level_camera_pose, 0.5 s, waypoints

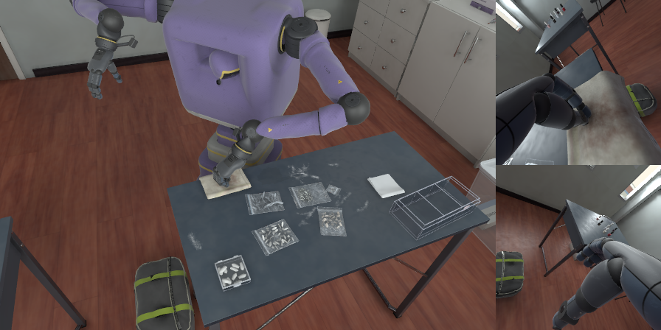R -444 589 963, 0 100 0, -45 0 -89, 83, tips 17 -11 104, 26 92 107, 7 92 107. L -60 806 747, 0 100 0, 81 0 59, 0, tips 17 -36 107, 26 -41 107, 7 -41 107. Camera 1585, 1 70 72, 100 -2 0
R389647491500600500455500411083t500500500i500500500m500500500 L485701437500600500581500559000t500500500i500500500m500500500

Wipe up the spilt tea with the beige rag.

L469702425500600499581500559000t501484494i500509495m500505498
